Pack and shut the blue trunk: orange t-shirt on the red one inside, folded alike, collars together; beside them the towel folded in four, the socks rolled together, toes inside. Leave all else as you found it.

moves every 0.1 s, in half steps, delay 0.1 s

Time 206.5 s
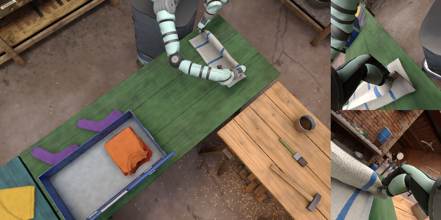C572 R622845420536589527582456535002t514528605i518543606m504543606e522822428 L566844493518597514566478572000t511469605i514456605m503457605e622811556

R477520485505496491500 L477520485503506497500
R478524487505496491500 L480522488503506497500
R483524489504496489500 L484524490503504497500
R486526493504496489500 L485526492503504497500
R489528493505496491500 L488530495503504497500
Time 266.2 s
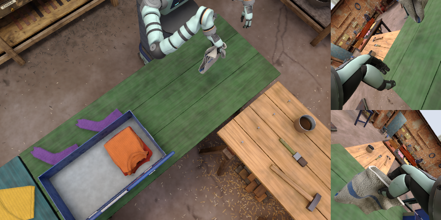C572 R571784420506600494564491424006t511525604i518543606m508545606e497788423 L623813483500600500471500596028t513481604i518440606m504440606e654791566

hold
hold
hold
hold
hold
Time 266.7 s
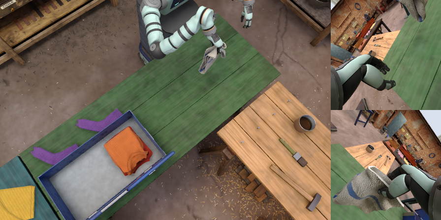C572 R571784420506600494564491424006t511525604i518543606m508545606e497788423 L623813483500600500471500596028t513481604i518440606m504440606e654791566

hold
hold
hold
hold
hold
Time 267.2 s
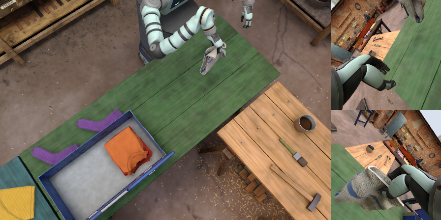C572 R571784420506600494564491424006t511525604i518543606m508545606e497788423 L623813483500600500471500596028t513481604i518440606m504440606e654791566

hold
hold
hold
hold
hold
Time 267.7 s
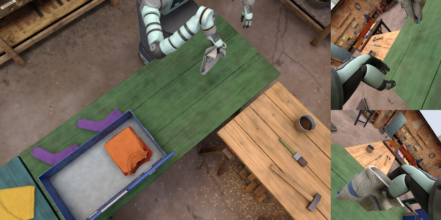C572 R571784420506600494564491424006t511525604i518543606m508545606e497788423 L623813483500600500471500596028t513481604i518440606m504440606e654791566

hold
hold
hold
hold
hold
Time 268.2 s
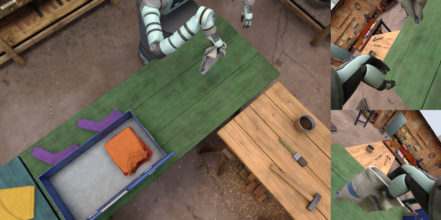C572 R571784420506600494564491424006t511525604i518543606m508545606e497788423 L623813483500600500471500596028t513481604i518440606m504440606e654791566

hold
hold
hold
hold
hold
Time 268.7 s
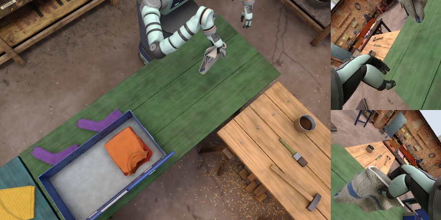C572 R571784420506600494564491424006t511525604i518543606m508545606e497788423 L623813483500600500471500596028t513481604i518440606m504440606e654791566

hold
hold
hold
hold
hold
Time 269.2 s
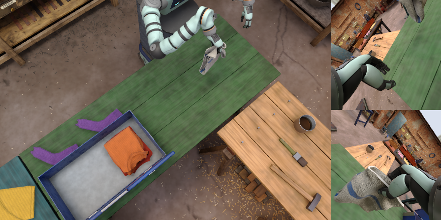C572 R571784420506600494564491424006t511525604i518543606m508545606e497788423 L623813483500600500471500596028t513481604i518440606m504440606e654791566

hold
hold
hold
hold
hold
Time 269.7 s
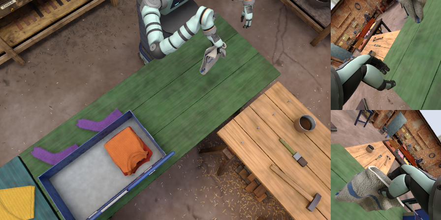C572 R571784420506600494564491424006t511525604i518543606m508545606e497788423 L623813483500600500471500596028t513481604i518440606m504440606e654791566

hold
hold
hold
hold
hold
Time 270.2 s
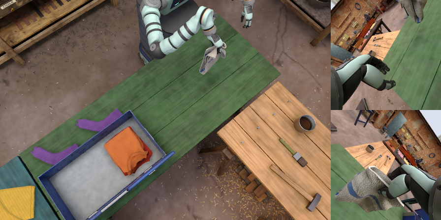C572 R571784420506600494564491424006t511525604i518543606m508545606e497788423 L623813483500600500471500596028t513481604i518440606m504440606e654791566

hold
B500499500
B500495500
R496496501 B500489500
B501483500
B501478500
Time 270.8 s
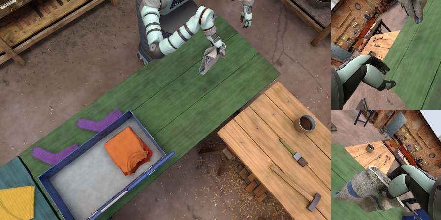C572 R570784419506600494564491424006t511525604i518543606m508545606e495788422 L622813482500600500471500596028t513481604i518440606m504440606e653791564

B501472501
B501467501
B501462500
B501458500
B501453501
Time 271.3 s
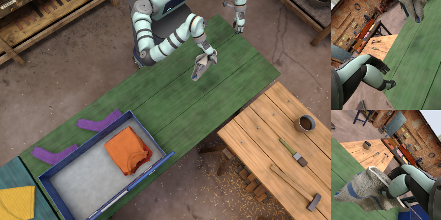C572 R557784409506600494564491424006t511525604i518543606m508545606e483788411 L609813471500600500470500596028t513481604i518440606m504440606e640791554

B502448501
B502445501
B502442501
B502438500
B502435500
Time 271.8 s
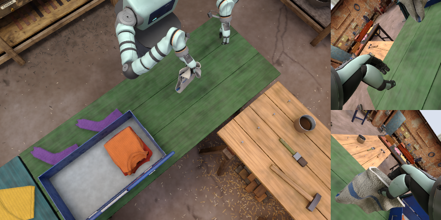C572 R535784390506600494565492424006t511525604i518543606m508545606e461788393 L586813453500600500470500595028t513481604i518440606m504440606e617791536

B502433501
B502431501
B502429501
B502428501
B502428501
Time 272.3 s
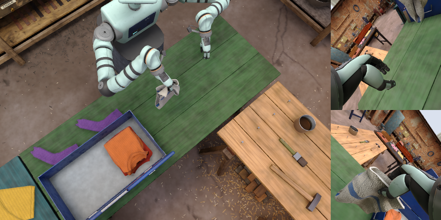C572 R506784366506600494565491424006t511525604i518543606m508545606e432788369 L558813429500600500470500595028t513481604i518440606m504440606e588791512

B502428501
B502428501
B502429501
B502430501
B503432501
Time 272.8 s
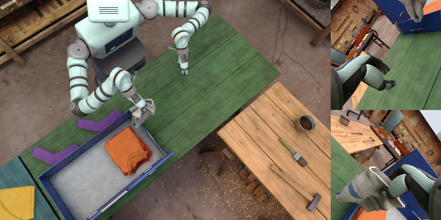C572 R476784340506600494565491425006t511525604i518543606m508545606e402788343 L527813404500600500469500595028t513481604i518440606m504440606e557791487

B503434501
B502436501
B501439501
B501442500
B502446500
